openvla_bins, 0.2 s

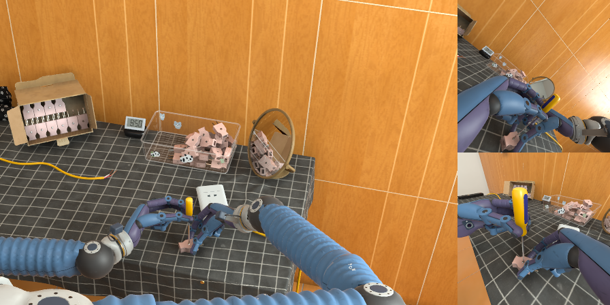R -85 220 1787, -64 69 34, -26 -61 74, 15, tips 16 19 145, 15 61 142, 7 37 68, -9 36 58. L -102 149 1725, 99 -6 10, 12 68 -72, 10, tips 16 -29 145, 25 -55 143, 6 -52 142, -9 -36 58. Camera 1936, 3 -77 -64

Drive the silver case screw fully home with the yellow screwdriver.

128 128 128 128 128 128 0 128 128 128 128 128 128 128 128 128 128 128 128 128 127 128 127 152 146 1 128 128 128 128 128 128 128 128 128 128 128 128
